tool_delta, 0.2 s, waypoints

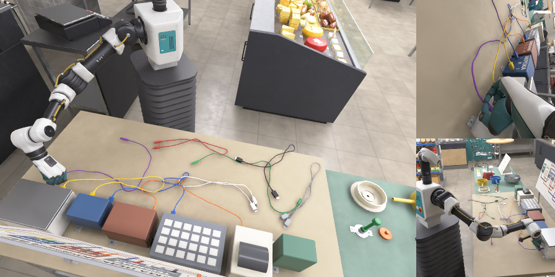R -587 873 472, -32 88 -35, 95 26 -19, 0, tips 18 37 105, 19 53 108, 7 45 63, -10 43 56, -22 42 51. Base. Camera 910, 5 75 66, 100 -7 0

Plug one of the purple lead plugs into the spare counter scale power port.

R496501498500498500501t500504498i501495497m500499500r500500500l500500500 B500500500
